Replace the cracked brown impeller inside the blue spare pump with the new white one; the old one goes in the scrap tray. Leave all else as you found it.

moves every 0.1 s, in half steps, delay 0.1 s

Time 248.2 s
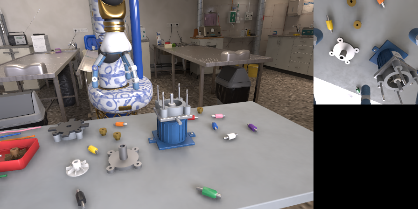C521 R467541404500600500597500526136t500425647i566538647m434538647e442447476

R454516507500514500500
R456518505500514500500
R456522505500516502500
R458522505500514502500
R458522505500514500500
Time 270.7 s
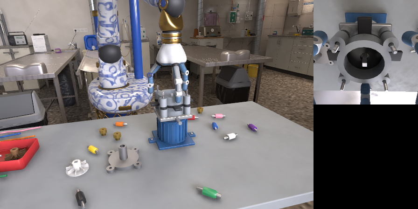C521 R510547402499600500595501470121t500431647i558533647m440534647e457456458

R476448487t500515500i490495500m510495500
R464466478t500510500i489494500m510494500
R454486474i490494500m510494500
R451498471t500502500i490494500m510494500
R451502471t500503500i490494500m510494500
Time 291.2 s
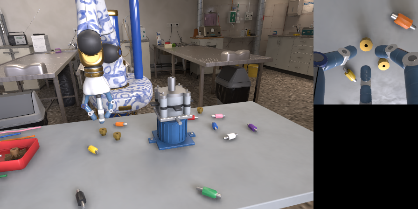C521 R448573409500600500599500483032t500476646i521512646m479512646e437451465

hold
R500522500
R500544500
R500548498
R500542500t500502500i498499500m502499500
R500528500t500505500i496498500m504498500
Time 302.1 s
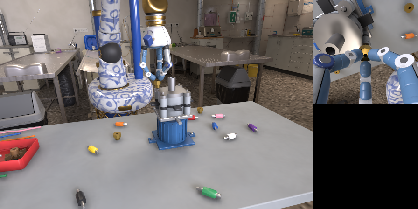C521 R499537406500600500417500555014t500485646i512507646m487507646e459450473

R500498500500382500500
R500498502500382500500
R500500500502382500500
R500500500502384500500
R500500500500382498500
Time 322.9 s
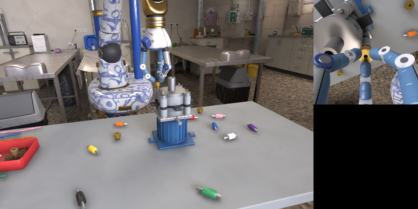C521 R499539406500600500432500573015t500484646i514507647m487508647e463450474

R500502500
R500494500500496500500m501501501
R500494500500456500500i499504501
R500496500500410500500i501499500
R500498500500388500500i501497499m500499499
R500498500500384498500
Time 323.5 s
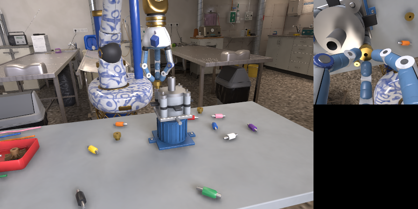C521 R499538406500600500411500545016t500484646i512511648m487509648e462450474

R500500500500382498500i501498499
R500500500500382500500
R500500500500382500500m499500500
R500500500502388500500
R500508500500428500500
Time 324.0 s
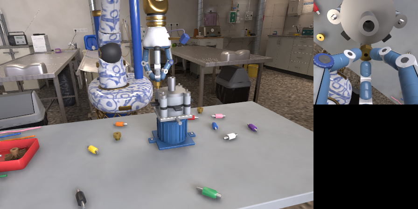C521 R499538406500600500427500432015t500484646i513508646m487507647e459450472

R500516500500478500500
R500512500500540500500
R500510500500592498500t500501500
R502510500500616498500
R502510500500620500500
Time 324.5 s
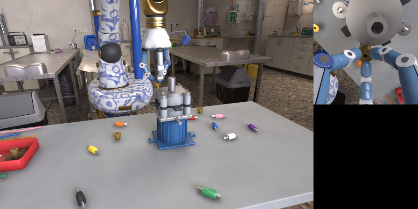C521 R499539406500600499413500450015t500484646i514507646m488508646e460450473

R500510500500620500500
R500510500500622500500i498502501m497498502
R500510500500622500500
R502510500500614500500m496496502
R502510500502574500500t500499501i498502500
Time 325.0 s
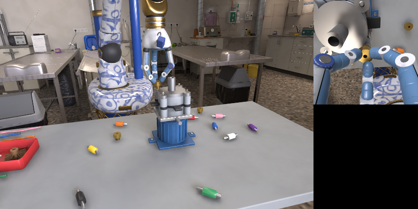C521 R499539406500600499417501556015t500485646i514508647m489511647e463450474

R500510500502530500500m495495501
hold
Rm494494501
Rt500496501i500502499m492495501
R500506498t500495501i501502499m491495501
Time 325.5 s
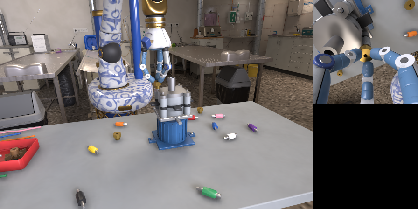C521 R499539406501600500432501573015t500485646i514508647m489511647e463450474

R500498500t500494501m493497500
R502478502500498502500t500493502m500501500
R507456508500490500500i502501500m502504499
R525458526500458500500t500495499i507502500m498506499
R548476545500420500500t500496499
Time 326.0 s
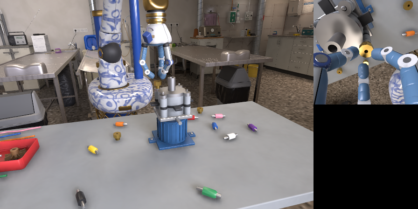C521 R501533407500600500426500568024t500479647i515510646m482508647e462449477

R560490556500400500500m497503500
R563496560502394500500
R563500562502390500500
R565500561502390500500
R561504560502392498500
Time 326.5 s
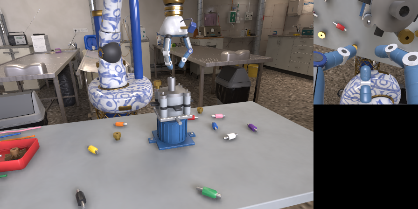C521 R515531422500600500401500488033t500475646i521512646m479512646e462448480

R557512557502392498500
R553526550500392500500
R546540544500392500500
R537554536502392498500
R532568531502390498500e520514472
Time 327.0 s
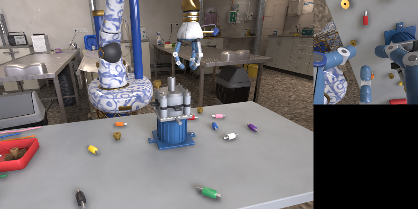C521 R531536436499600499460499408033t500475646i521512646m479512647e467449480

R531574529502392498500
R531576529502392498500
R529578529500390498500
R529576529500392498500
R527572528500396498500
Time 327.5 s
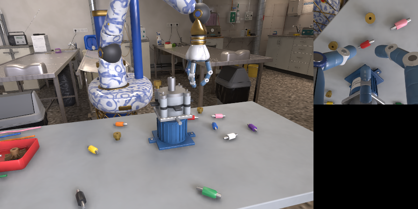C521 R540559445499600500567500426033t500475646i521512646m479512647e476456470

R525566526500406498500
R518552520500428500500
R512534513500452500500
R507516508500474498500
R502504502
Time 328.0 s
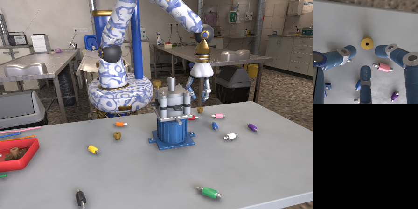C521 R546573451500600500599500485033t500475646i521512646m479512647e482462464

hold
hold
R500522500
R500546500
R500550500
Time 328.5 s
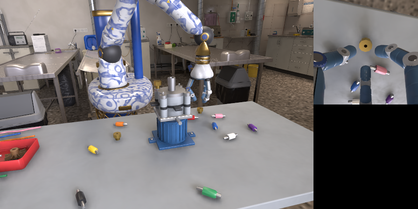C521 R546577451500600500599500486033t500475646i521512646m479512647e484464462

R498542500t500502500i498499500m502499500
R498528500t500504500i496498500m504498500
R500514500t500504500m504498500
Rt500504500i496498500m504498500
Rt500504500i496498500m504498500
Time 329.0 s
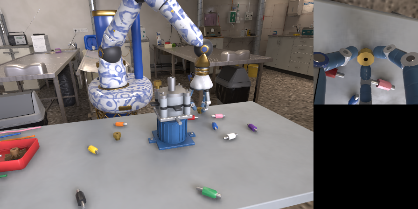C521 R546585451500600500599500486026t500479646i518510646m482510647e487467461

Rt500504500i496498500m502499500
Rt500502499i497498499m504498498
Rt500507497i491495495m510494495
Rt500509495i488494493m512493493
R500496500i489494494
R498472498500498500500t500508496i490495495
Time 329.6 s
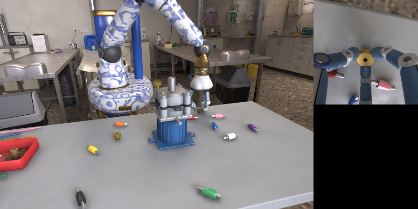C521 R546585451500600500599500486021t500481646i516509646m484509646e487467461

R497442493500494500500
R492418480500484500500
R489404467500474502500i489495495m512493494
R484396458500466502500t500510496i488494494m514492493
R483394456502464500500t500511495i486493493m515491492
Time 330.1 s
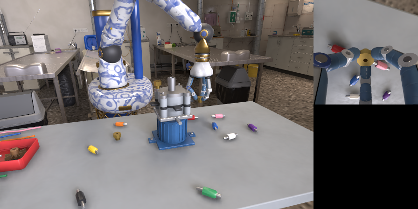C521 R544565445500600499600500501021t500481646i516509646m484509646e475459463

R483392456502462500500i485492492m516491491
R483394454500462502500t500511495
R481400447500462502500
R475408435502460502500
R467430415502458500500
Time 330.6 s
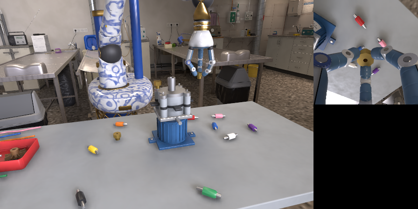C521 R538537432500600500593500536020t500482646i515508646m484509646e466455464

R463456402500458500500e480518457
R459478393500460502500
R458492391500462502500
R461500396500464500500
R462504406500468500500
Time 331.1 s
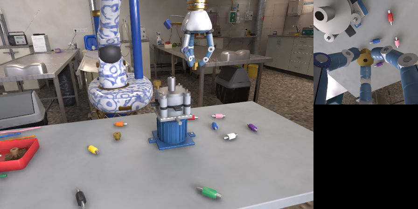C521 R529528408500600501575500566020t500482646i515508646m484509646e462460454

R471516433498478500500
R484528460498486500500
R494534482
R497534493
R498520500
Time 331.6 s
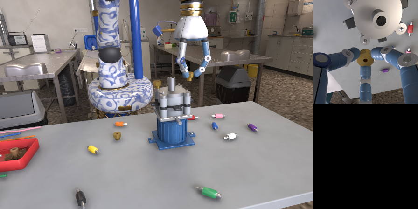C521 R522534392500600501561499579020t500482646i515508646m484509646e461467444

hold
hold
hold
hold
R496502501
R493504503
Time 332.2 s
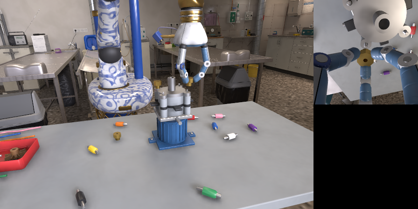C521 R522536392500600500562500579020t500482646i515508646m484509646e461467445

R493506503
R496510501
R498512502
R500510500
R500510500
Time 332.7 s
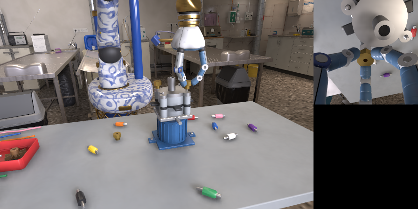C521 R521539392500600500562500579020t500482646i515508646m484509646e460467445

R500510500
R500508500
hold
Ri485494492
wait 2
R500500500500550500500
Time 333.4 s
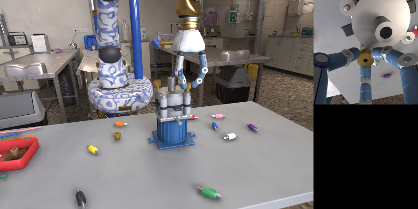C521 R521541392500600500562500579020t500482646i515509646m484509646e460467444

R500500500500600500500
R500500500498616500500
R500500500498608500500t500508496i488495494m512492494
R500500500500568500500t500503499i496498498m504497498
R498500500502524500500t500499500i501500500m499500500
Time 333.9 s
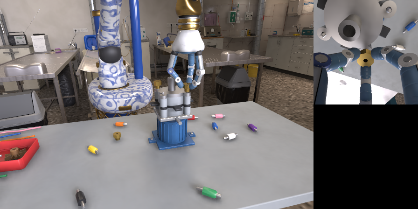C521 R521540392500600500600500503021t500481646i516509646m484509646e464464448

Rt500499500i501501500m499501500
Rt500498500i501501500m499501500
Rm499500500
R500498500
R502488500
R502478500500492500500t500501500i498499500m502498500
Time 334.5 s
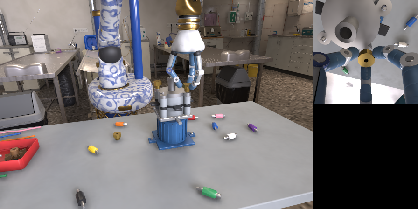C521 R521540392500600500600500501026t500479646i518510646m482511646e464465448

R502480500500456500500t500503500i497498500m504498500
R500486500500418500500i497498500m504498500
R500494500500400500500t500503501i497498501m503498500
R500498500500398500500t500500501i499500500m501499499
R500500500500398500500t500504498i493497497m507496497e481510482
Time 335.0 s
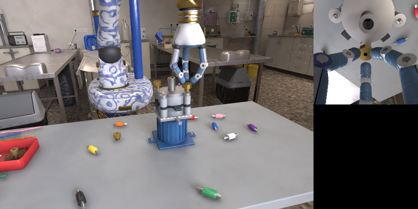C521 R521536392500600500581500559018t500483646i515508647m486508646e462465447

R500500500500398500500t500501499i498499499m502499499
R500500500500396500500t500506498i493496497m506496497
R500500500500396500500t500509496i489494494m510494494
R500500500502398500500t500511495i487492492m513493493
R500502500502406500500t500496503i506503504m494504504
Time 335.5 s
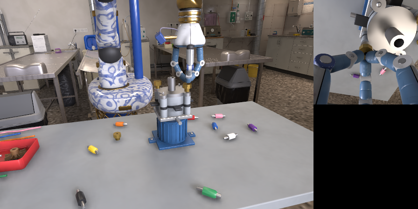C521 R521537392500600500487500599000t500491643i506503642m494503642e457469442

R500510500500442500500
R498516502500488500500i507505504
R500512502500546500500t500498501
R500512500500596500500t500499500
R500512500500616500500i504504503m496503503
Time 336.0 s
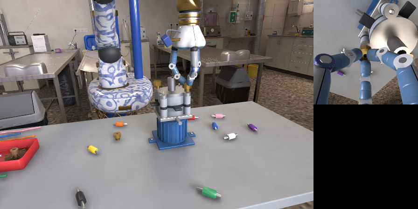C521 R521538392500600500485500599009t500485647i511505645m490505645e457469441

R500512500500622500500i505505503m495504503
R500512500500620500500i505506503m494504503
R500512500500620502500i506507503m494505503
R500512500500620502500i506507504m493505504
R500512500500622500500i507507504e512496511
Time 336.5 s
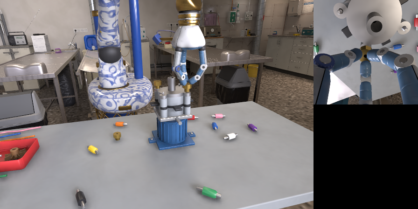C521 R521538392500600499589500546010t500485646i511505644m489506644e462465447

R500512500500620500500t500499501i508508505m492505505
R502512500502622500500m491505505
R502512500502620500500i509508505
R502512500500622500500t500500499m490505505
R502512500500620500500i510508505
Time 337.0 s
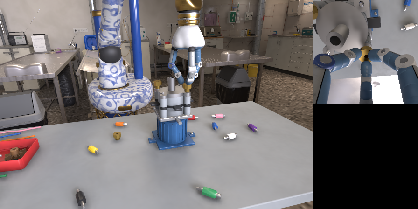C521 R521538392500600500586500449012t500484647i511507645m489507645e465464450

R500512498500620500500i511508506m489505506
R500512498500622500500
R500514498500622500500i512508506m488504506
R500514498502620500500
R500514498502620500500i512508505m486504505
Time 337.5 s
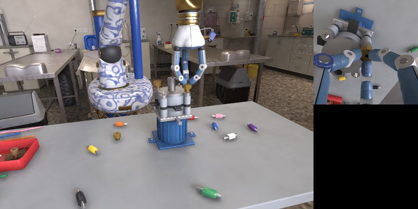C521 R521537392500600500481500402012t500484646i511508646m490508646e471462455

R498514498500622500500i513508505
R498514498500620502500m484504505
R498514498500624502500
R498514498500620500500i513508505m484504505
R498514498500622500500
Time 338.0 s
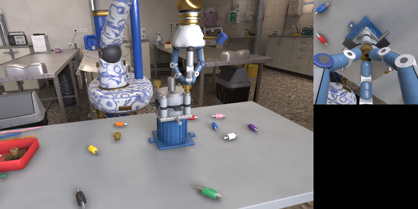C521 R521538392500600499403500475013t500484646i512507646m489507646e475462458

R498514498500622500500m484505506
R498514500500622500500i513509506m484505506
R498514500500612500500i513509506m484506506e511502504
R500514500500570500500i500501500m484507506
R502514500500528500500i491494496
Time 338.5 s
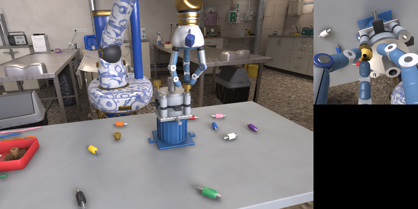C521 R521538392500600500424500565023t500484646i524515651m487506646e478462460

Ri490493496m484508506
Ri493495497m484509506
hold
R502504500m484510506
R502496500500494502500
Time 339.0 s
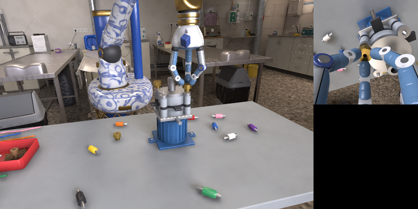C521 R521538392500600500426500567015t500484646i514508647m487506646e478462460

R502496500500452500500m484510506
R500496500500406500500m506498498
R498498500500386500500m513494496
R500498500500384500500m513493495
R500498500502382500500
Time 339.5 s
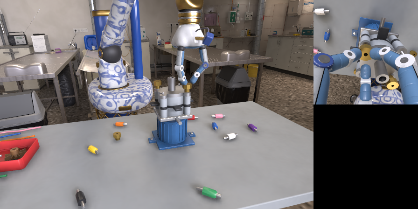C521 R521537392499600500400499492018t500484646i514508647m483510648e476462459

R500500500502382500500
R500500500500382498500
R500500500500380498500m501500500
R500500500502382500500
R500500500502382500500
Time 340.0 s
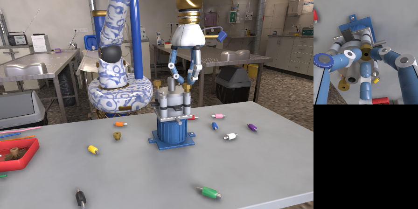C521 R521537392500600500454500411016t500484646i514508647m486508647e472462456

R500500500502384500500
R498500500500382500500
R500500500500382500500
R500500500502382500500
R500500500502380500500
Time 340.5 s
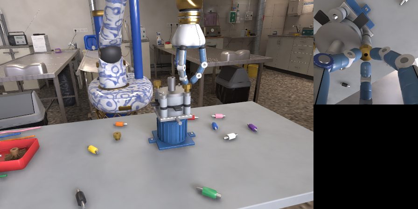C521 R521537392500600499560500420016t500484646i514508647m486508647e468463453

R500500500502384500500
R500500500500382500500e479506481
R500500500500382500500
R498500500502382500500
R500500500502382500500
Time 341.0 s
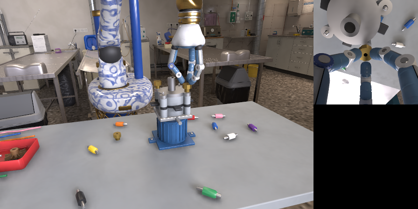C521 R521537392500600500595500531015t500484646i514508647m486508647e463465448

R500500500500382500500
R500502500500390500500
R500508500500432500500
R500514500500486500500
R500512500500548500500
